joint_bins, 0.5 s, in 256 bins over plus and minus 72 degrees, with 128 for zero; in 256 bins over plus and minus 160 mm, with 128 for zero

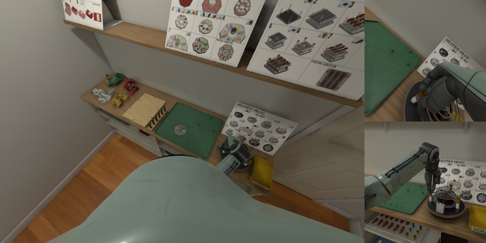R joints 58 -1 114 17 -79 -27, 389 -344 1010, 0 0 -100, 88 -48 0, 15, tips 20 37 149, 31 72 150, 8 72 149, -14 51 67. Torso joints 839. Base. Camera 101 -7 1807, 56 -5 -83, -10 -100 0

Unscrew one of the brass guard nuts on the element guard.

137 147 105 159 95 59 1 128 128 128 128 128 128 128 128 128 128 128 128 128 128 128 128
